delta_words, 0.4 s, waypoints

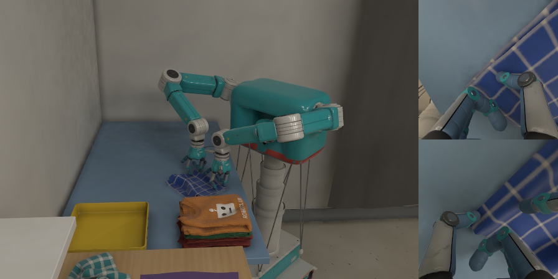R -27 772 1478, -1 100 -2, -75 -2 -66, 36, tips 0 -25 123, -17 0 79, 0 25 123, -98 0 106. L 76 772 1360, 0 100 -1, -75 -1 -66, 35, tips 0 24 123, -17 0 79, 0 -24 123, -98 0 106. Base. Camera 786, 2 38 92, 100 -4 0

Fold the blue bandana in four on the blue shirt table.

R down 2 open 1t500500500i500500501m500500500r500500500 L down 2 tipaway 0 close 12t500494500i500500500m500506500r500500500 B500500500
